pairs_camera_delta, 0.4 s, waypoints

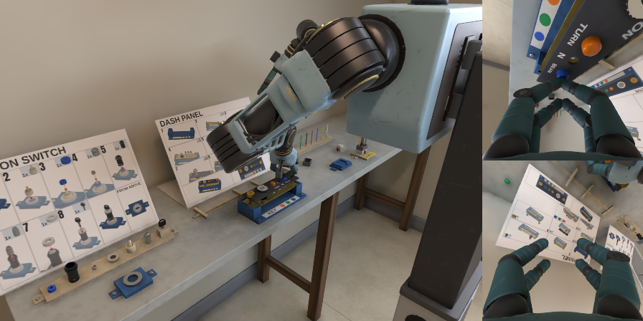R 84 -226 1134, -54 71 46, -19 43 -88, 40, tips 19 -28 131, 19 28 131, -19 28 131, -19 -28 131. L 148 29 1164, 16 49 86, -96 -13 25, 0, tips 17 5 130, 19 -8 131, -19 -6 131, -19 5 131. Base. Camera 1454, 1 -90 -44

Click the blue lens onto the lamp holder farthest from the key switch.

R: position x=-1 y=+0 z=+1 rotation rx=+0.0 ry=+0.0 rz=+0.0 grip=+1 thumb thumb_x=+0 thumb_y=-1 thumb_z=+0 index index_x=+0 index_y=+1 index_z=+0 middle middle_x=+0 middle_y=+0 middle_z=-1 ring ring_x=+0 ring_y=+0 ring_z=+0 | L: position x=-1 y=+12 z=+5 rotation rx=-0.4 ry=+0.0 rz=-0.2 grip=+1 thumb thumb_x=+2 thumb_y=-5 thumb_z=-1 index index_x=+0 index_y=+10 index_z=-5 middle middle_x=+0 middle_y=+9 middle_z=-4 ring ring_x=+0 ring_y=-10 ring_z=-5 | base forward=+0 left=+0 turn_left=+0.0
